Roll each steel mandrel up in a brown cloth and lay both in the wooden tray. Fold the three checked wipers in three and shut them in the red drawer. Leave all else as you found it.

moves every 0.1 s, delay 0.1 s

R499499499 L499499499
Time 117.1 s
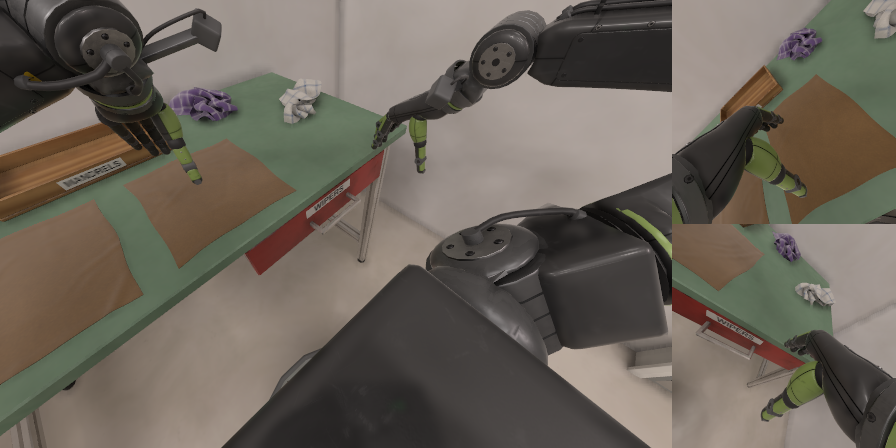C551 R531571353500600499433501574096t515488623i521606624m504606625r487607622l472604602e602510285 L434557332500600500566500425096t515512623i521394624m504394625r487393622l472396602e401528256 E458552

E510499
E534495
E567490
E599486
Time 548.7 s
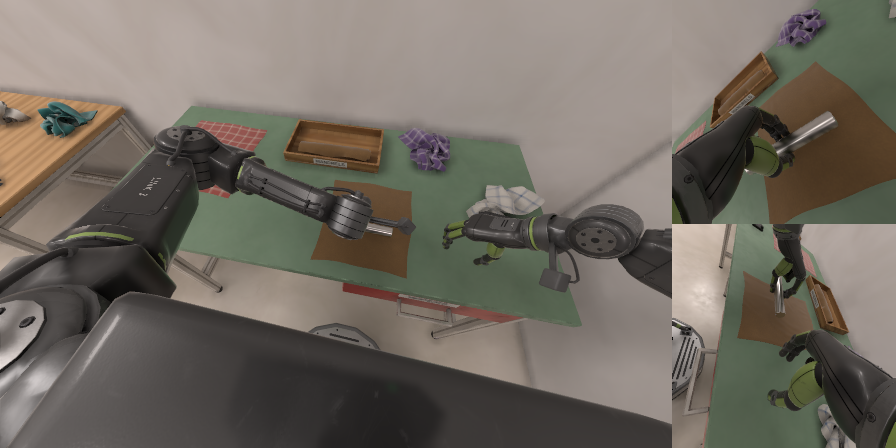C557 R565620312500600500419500558056t515511624i524582625m506582625r490540566l478539560e631556240 L506628330500600500486500401020t515468624i523433625m506432625r490457556l478458551e427568322 E508558

E407500
E443500
hold
hold
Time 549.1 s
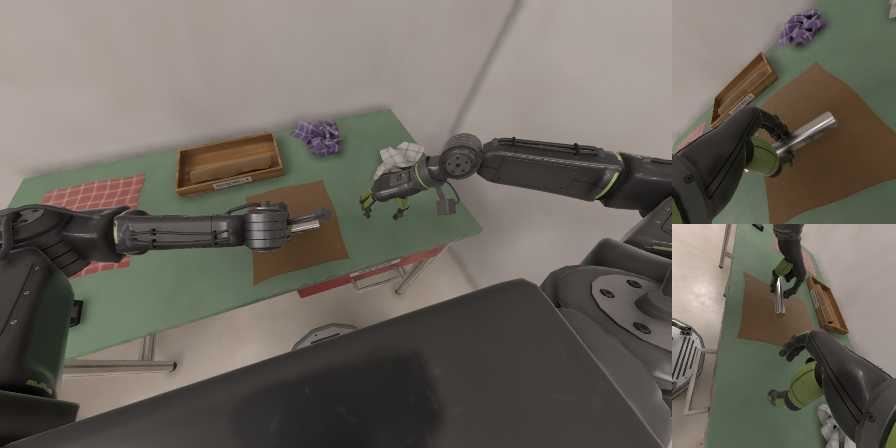C557 R525620333500600500402500517056t515511624i524582625m506582625r490540566l478539560e615556298 L464628324500600500530500405020t515468624i523433625m506432625r490457556l478458551e396568283 E482558

hold
hold
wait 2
L502499500
L504501501500499500500
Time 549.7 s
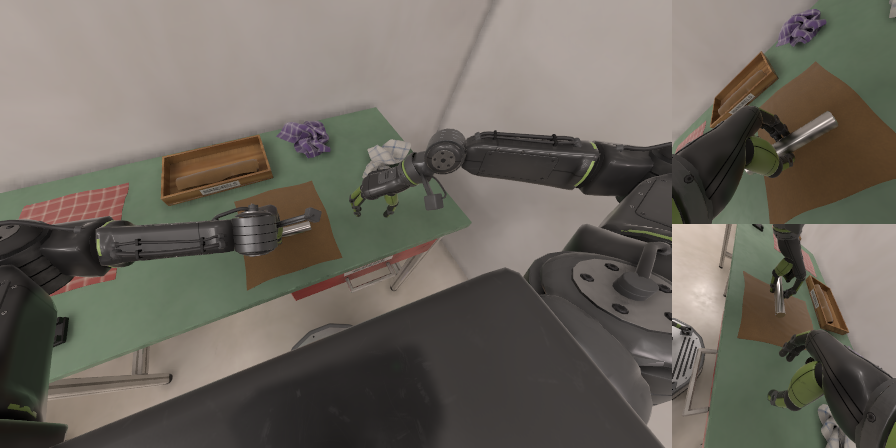C557 R521620334500600500401500514056t515511624i524582625m506582625r490540566l478540560e613556302 L461628323500600500534500406020t515468624i523433625m506432625r490457556l478458551e395568279 E480558

L505503501
L504503501500499500500
L504504502501499500500
L504505502501498500500
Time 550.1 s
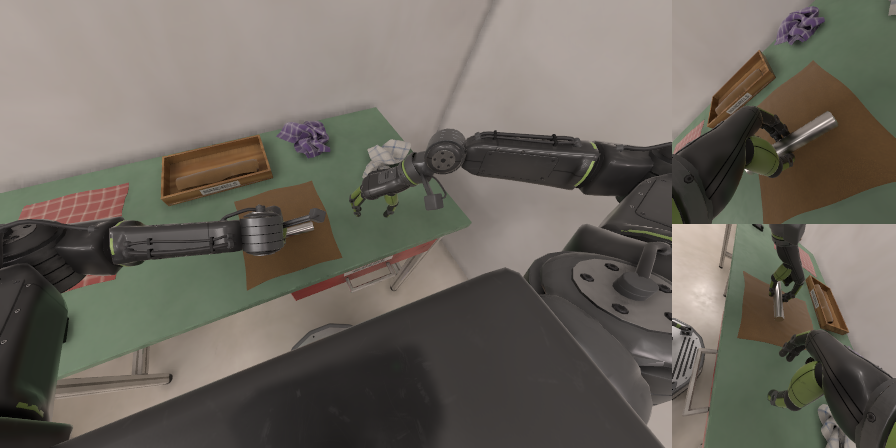C557 R521620334500600500401500514056t515511624i524582625m506582625r490540566l478539560e613556302 L462630324500600500535500406020t515468624i523433625m506432625r490457556l478458551e397570280 E480558

L503506500
L502506499
L501506499
L501506499
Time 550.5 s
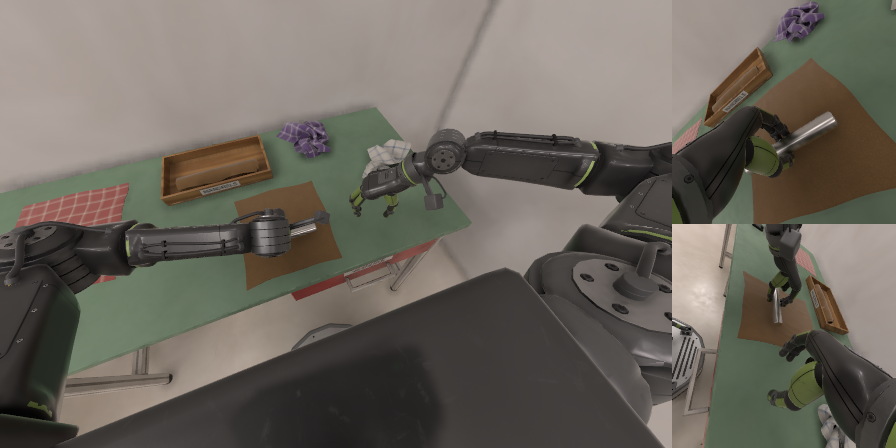C557 R521620334500600500401500514056t515511624i524582625m506582625r490540566l478539560e613556302 L464635325500600500537500407020t515468624i523433625m506432625r490457556l478458551e399573281 E480558

L500506499t505473489i498516495m500512496
L500505499
L500504499
L500503499e502501501
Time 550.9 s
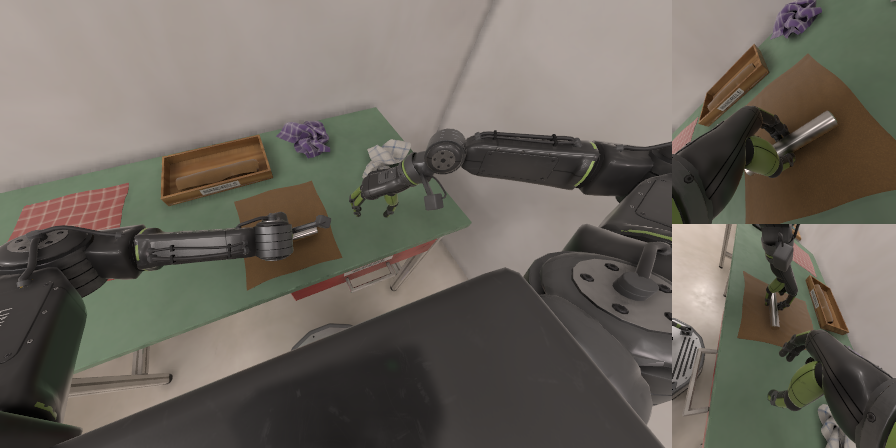C557 R521620334500600500401500514056t515511624i524582625m506582625r490540566l478540560e613556302 L465639325500600500537500407020t516468624i523433625m506433625r490457556l478458551e400575281 E480558

L500501499e503499502
Le501499501
Lt502471488m500513495
hold
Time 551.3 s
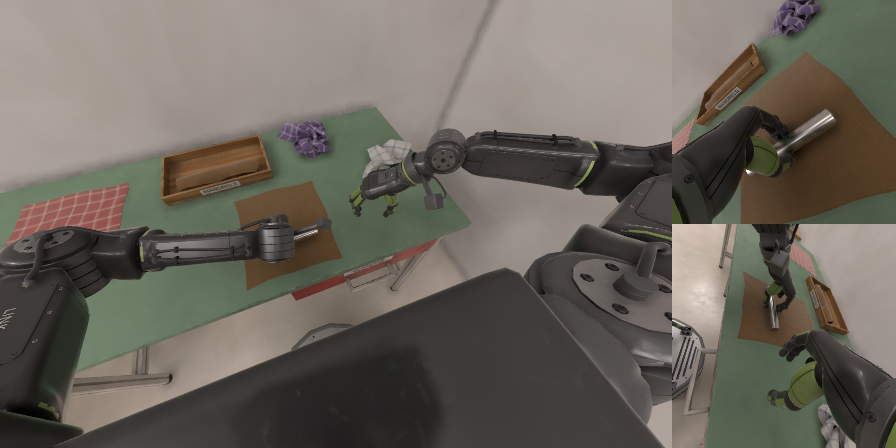C557 R521620334500600500401500514056t515511624i524582625m506582625r490540566l478540560e613556302 L465641325500600500537500407020t516468624i523433625m506433625r490457556l478458551e401576281 E480558

L499499499i499515496
Lt502479492i499511497m499509496r500501502l501501502
L499498499t500496498i500503499m499502499r500501503
Lt500507500i500498500m500498500r500502508l501502507
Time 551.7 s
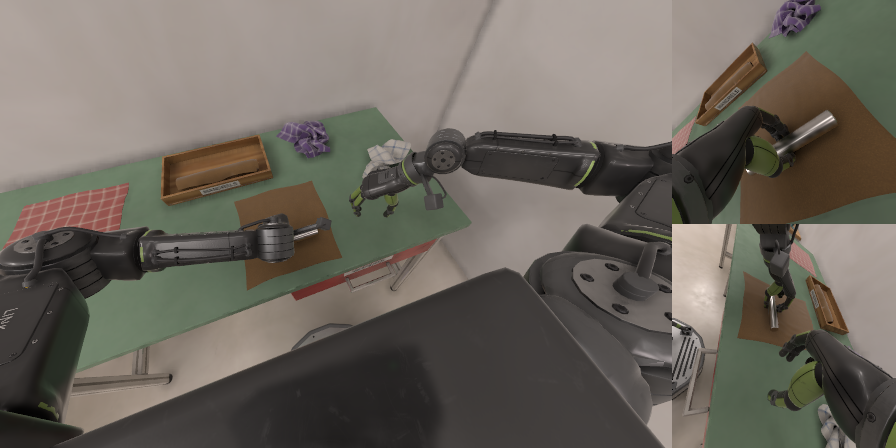C557 R521620334500600500401500514056t515511624i524582625m506582625r490540566l478540560e613556302 L465641326500600500537500407020t515468624i524433625m507432625r490457557l478458551e401576281 E480558

L499498499t500508500i500497500m500497500r500502507l500502504
L499498499t500508500i500497500l500501502
Lt500504500r500500502l500500502
Lt500501500r500500502
